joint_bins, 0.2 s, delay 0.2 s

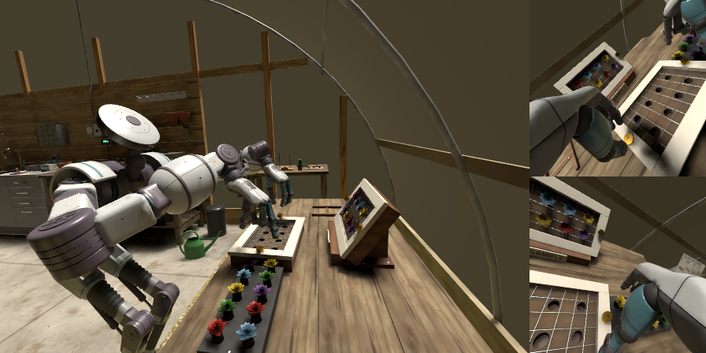R joints 121 47 -72 115 55 -106 86, 749 -194 137, 0 0 -100, 88 -48 0, 84, tips 22 -13 152, 22 129 153, 8 54 95. L joints 114 48 -63 111 69 -78 32, 764 128 134, 0 -1 -100, -89 46 0, 33, tips 21 -31 154, 33 -85 154, 9 -84 154. Torso joints 291. Base. Camera 951 -925 445, -22 96 -18, 98 21 -6

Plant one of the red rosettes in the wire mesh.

128 129 128 128 128 129 126 176 128 130 129 128 124 130 128 128 128 128 130 129 129 127 129 129 70 128 128 128 128 128 128 128 128 128 128 128 128 128
